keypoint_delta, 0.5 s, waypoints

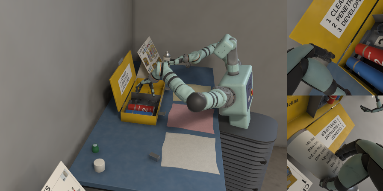R 187 722 1809, -88 9 47, -47 0 -88, 45, tips 13 12 104, 17 70 105, 3 70 105. L 27 734 1335, 1 100 0, 89 -1 -46, 81, tips 12 10 103, 17 -89 104, 3 -90 105. Base. Camera 946, 1 49 87, 100 -2 0

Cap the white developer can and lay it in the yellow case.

R501499498493499488507499514t501532490i499477496m500487497 L501499498500501501500501501t500500500i500500500m500500500 B480638606
